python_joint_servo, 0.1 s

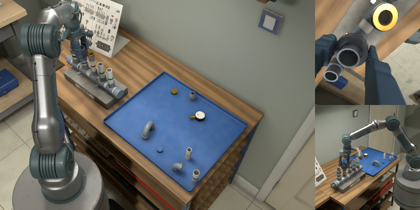R joints -41 30 86 0 64 -73, 476 394 204, 0 0 -100, -91 -41 0, 56. Torso joints 96. Base. Camera -138 -607 1209, 48 40 -78, 65 -76 1
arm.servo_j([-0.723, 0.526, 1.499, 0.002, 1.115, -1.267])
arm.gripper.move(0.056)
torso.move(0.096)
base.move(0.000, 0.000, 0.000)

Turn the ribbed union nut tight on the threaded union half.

arm.servo_j([-0.733, 0.536, 1.484, 0.002, 1.121, -1.022])
arm.gripper.move(0.055)
